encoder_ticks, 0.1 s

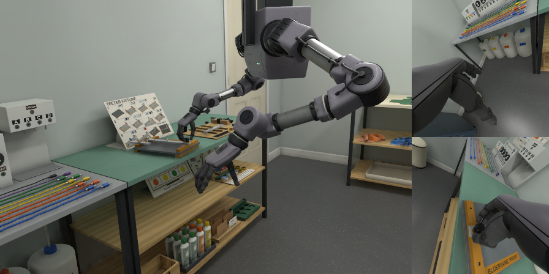R joints -35 48 121 35 -42 5, 332 -391 76, 0 -2 -100, 94 34 -1, 28, tips 15 26 124, 22 68 125, 5 69 126, -11 40 65, -27 38 58. L joints -47 62 130 7 -43 56, 320 389 133, 0 0 -100, -100 0 0, 96, tips 15 12 123, 26 -105 124, 5 -106 125, -16 -106 122, -40 -102 103. Torso joints 638. Base. Camera 496 1330 541, -15 -96 -26, -99 16 -4
1651,2596,3425,2445,1575,2105,28,15,26,124,22,68,125,5,69,126,-11,40,65,-27,38,58,1508,2750,3531,2131,1557,2689,96,15,12,123,26,-105,124,5,-106,125,-16,-106,122,-40,-102,103,638,0,0,2048

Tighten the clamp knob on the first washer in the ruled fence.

1687,2708,3383,2799,1581,1714,28,15,26,124,22,68,125,5,69,126,-11,40,65,-27,38,58,1506,2754,3531,2126,1558,2696,96,15,12,123,26,-105,124,5,-106,125,-16,-106,122,-40,-102,103,638,0,0,2048
